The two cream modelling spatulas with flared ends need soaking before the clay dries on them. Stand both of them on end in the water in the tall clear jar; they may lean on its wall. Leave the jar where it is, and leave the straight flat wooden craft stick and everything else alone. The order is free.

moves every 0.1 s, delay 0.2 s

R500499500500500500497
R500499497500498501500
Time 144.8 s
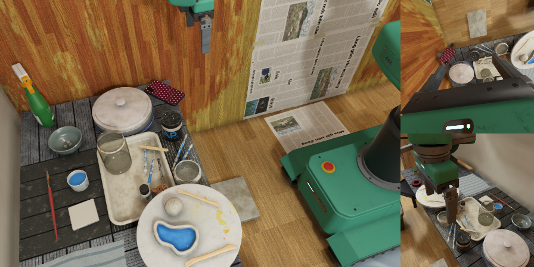C551 R499629428501600500532500405110e549530421

R501502493501494503490
R501505485503488506500
R502509476504482508489
R503514467507475510500
R504517461509469511490
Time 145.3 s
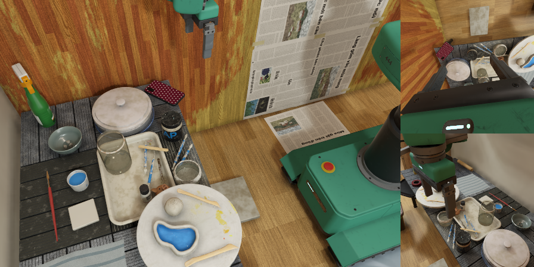C551 R499632421493600503548506413089e552529414

R504517457511466511500
R504518456513466511489
R506519455515467509500
R506519456517467508490
R505519456518467506500
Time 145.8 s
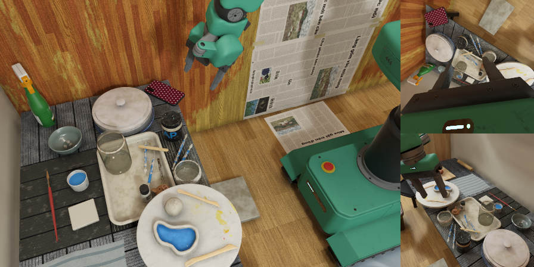C551 R501643398468594513586535462068e560533387

R505520457518468505491
R506521458520468503500
R505520458521468502492
R506520459521469500500
R506521462521469497492
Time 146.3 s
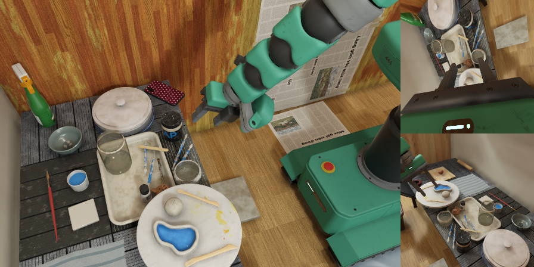C551 R503654374450584521584542534041e572550355

R506525462522469495500
R507528461522470495497
R506531462519473495500
R506537468515479495500e495532489
R504537475509486496500e489528494
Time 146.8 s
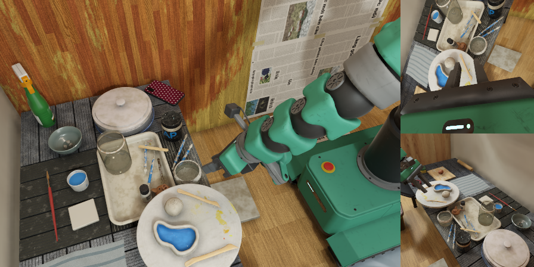C551 R507669353444579524550510586030e580569340

R502533487505492498500e488526499
R501523493e491520501
R501515498e493513501
R500506500500500500500
R500502501
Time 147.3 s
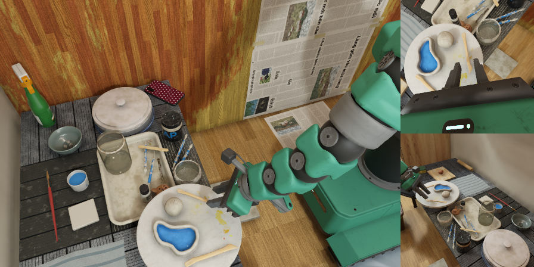C551 R508686345443579523538500593030e575581339

hold
hold
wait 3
R500498500
R500497500
hold
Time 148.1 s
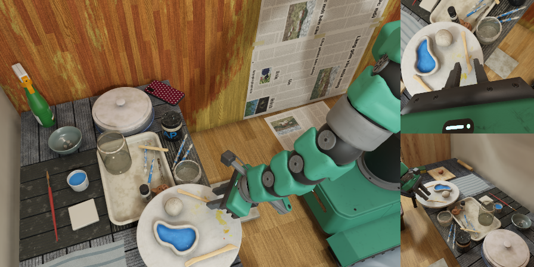C551 R508686345443579523537500593030e574582339

hold
R500499501500500500496
R500500501
R499502502
R498503502500499500497
R497503502
